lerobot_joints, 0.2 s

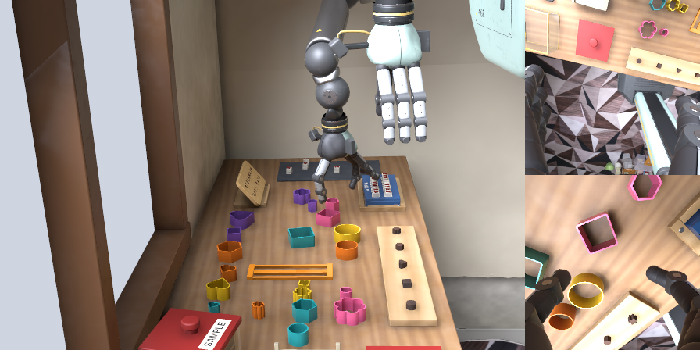R joints 81 39 -113 111 -68 -14 -53, 408 -192 90, -5 -2 -100, -84 -54 5, 76, tips 0 -53 145, 23 103 129, 0 41 143, -23 99 132. L joints -14 134 16 125 -60 32 -124, 417 357 409, 0 0 -100, 0 -100 0, 126, tips 0 76 145, 23 -74 147, 0 -74 147, -23 -74 147. Torso joints 801. Base. Camera 688 1465 726, -6 -94 -33, -100 8 -5
{"right_j1.pos": 80.9, "right_j2.pos": 39.3, "right_j3.pos": -112.6, "right_j4.pos": 110.8, "right_j5.pos": -67.5, "right_j6.pos": -14.1, "right_j7.pos": -53.1, "right_grip.pos": 61, "right_thumb_x.pos": 0.0, "right_thumb_y.pos": -52.7, "right_thumb_z.pos": 145.3, "right_index_x.pos": 23.0, "right_index_y.pos": 102.7, "right_index_z.pos": 129.1, "right_middle_x.pos": 0.0, "right_middle_y.pos": 41.4, "right_middle_z.pos": 143.2, "right_ring_x.pos": -23.0, "right_ring_y.pos": 99.0, "right_ring_z.pos": 132.4, "left_j1.pos": -13.9, "left_j2.pos": 134.3, "left_j3.pos": 16.1, "left_j4.pos": 125.1, "left_j5.pos": -60.1, "left_j6.pos": 32.1, "left_j7.pos": -124.1, "left_grip.pos": 100, "left_thumb_x.pos": 0.0, "left_thumb_y.pos": 75.7, "left_thumb_z.pos": 144.9, "left_index_x.pos": 23.0, "left_index_y.pos": -74.1, "left_index_z.pos": 146.5, "left_middle_x.pos": 0.0, "left_middle_y.pos": -74.1, "left_middle_z.pos": 146.5, "left_ring_x.pos": -23.0, "left_ring_y.pos": -74.1, "left_ring_z.pos": 146.5, "t1.pos": 801.1, "forward.pos": 0.0, "left.pos": 0.0, "turn_left.pos": 0.0}

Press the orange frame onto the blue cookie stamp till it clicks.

{"right_j1.pos": 82.2, "right_j2.pos": 29.4, "right_j3.pos": -113.0, "right_j4.pos": 103.8, "right_j5.pos": -66.9, "right_j6.pos": -11.5, "right_j7.pos": -60.6, "right_grip.pos": 52, "right_thumb_x.pos": 0.0, "right_thumb_y.pos": -43.7, "right_thumb_z.pos": 143.3, "right_index_x.pos": 23.0, "right_index_y.pos": 102.1, "right_index_z.pos": 129.7, "right_middle_x.pos": 0.0, "right_middle_y.pos": 38.4, "right_middle_z.pos": 140.2, "right_ring_x.pos": -23.0, "right_ring_y.pos": 102.3, "right_ring_z.pos": 129.3, "left_j1.pos": -13.9, "left_j2.pos": 134.2, "left_j3.pos": 16.0, "left_j4.pos": 125.1, "left_j5.pos": -60.1, "left_j6.pos": 32.1, "left_j7.pos": -124.1, "left_grip.pos": 100, "left_thumb_x.pos": 0.0, "left_thumb_y.pos": 75.7, "left_thumb_z.pos": 144.9, "left_index_x.pos": 23.0, "left_index_y.pos": -74.1, "left_index_z.pos": 146.5, "left_middle_x.pos": 0.0, "left_middle_y.pos": -74.1, "left_middle_z.pos": 146.5, "left_ring_x.pos": -23.0, "left_ring_y.pos": -74.1, "left_ring_z.pos": 146.5, "t1.pos": 801.2, "forward.pos": 0.1, "left.pos": 0.1, "turn_left.pos": 0.0}
